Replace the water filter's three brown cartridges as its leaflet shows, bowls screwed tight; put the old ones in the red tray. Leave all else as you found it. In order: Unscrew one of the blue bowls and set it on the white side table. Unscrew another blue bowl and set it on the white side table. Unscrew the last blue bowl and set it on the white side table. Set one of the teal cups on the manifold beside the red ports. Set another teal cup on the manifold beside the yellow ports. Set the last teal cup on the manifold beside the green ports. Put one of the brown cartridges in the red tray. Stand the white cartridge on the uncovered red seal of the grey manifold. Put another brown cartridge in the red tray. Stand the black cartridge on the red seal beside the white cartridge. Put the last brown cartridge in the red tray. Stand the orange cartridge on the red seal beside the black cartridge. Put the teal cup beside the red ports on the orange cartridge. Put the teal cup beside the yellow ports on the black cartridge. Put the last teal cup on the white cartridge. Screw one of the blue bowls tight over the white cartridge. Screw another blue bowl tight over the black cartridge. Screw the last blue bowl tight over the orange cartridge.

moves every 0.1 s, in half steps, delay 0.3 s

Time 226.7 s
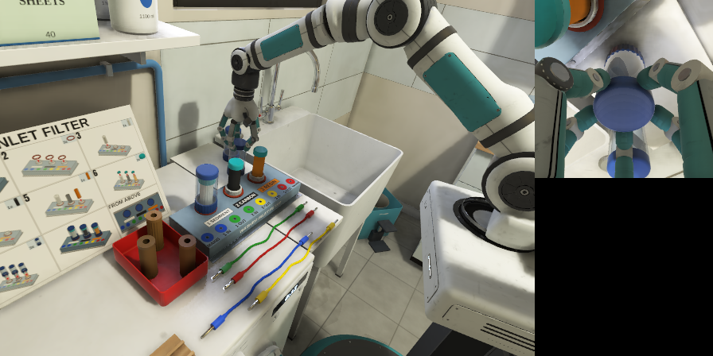C535 R497615470500600500426500567049t500467646i531489646m520526646r482526646l469490646e567508409

R501396465500460500500
R502400458500460500500
R501416441500462498500
R501440421500462498500
R502470407498460500500
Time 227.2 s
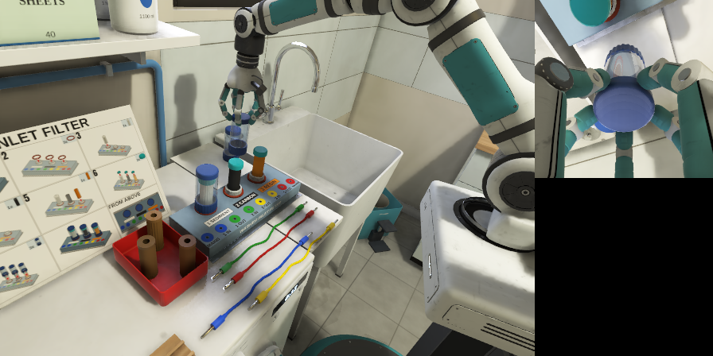C535 R497589465499600500409499542049t500467646i531489646m520526646r482526646l469490646e573496402

R502494398498460500500
R503508403500462500500
R502510419500462500500
R502506447498470500500
R502502478498486500500
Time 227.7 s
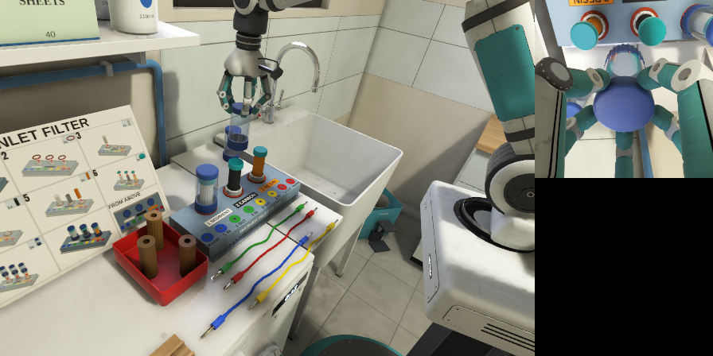C535 R498577443500600500400500506049t500467646i531489646m520526646r482526646l469490646e579484389

hold
R504498501
hold
R504504501
R505518503
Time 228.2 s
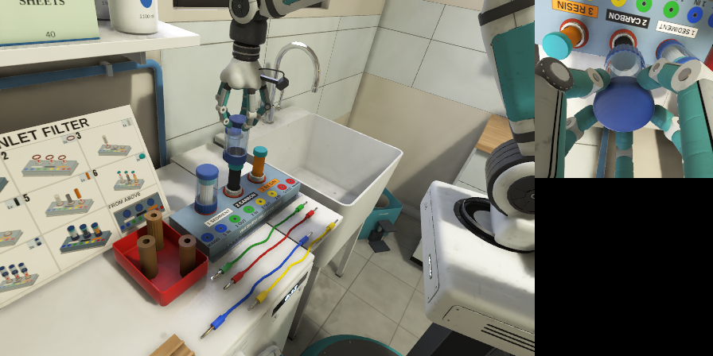C535 R497579431500600500401500485049t500467646i531489646m520526646r482526646l469490646e581481384

R507538504
R506556501
R502572500
R502580500i478508490m486483490r512481490l522506490
R502572500
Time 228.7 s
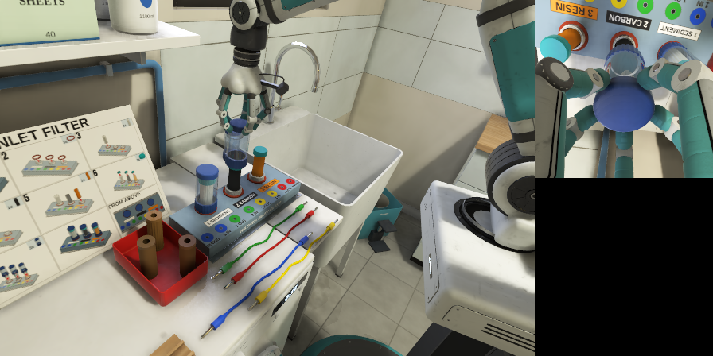C535 R498583432500600500401500486049t500467646i531489646m520526646r482526646l469490646e580482385

R504550501
R504526499500522500500
R502508500500566500500
R504502501500596500500
R504502501500606500500
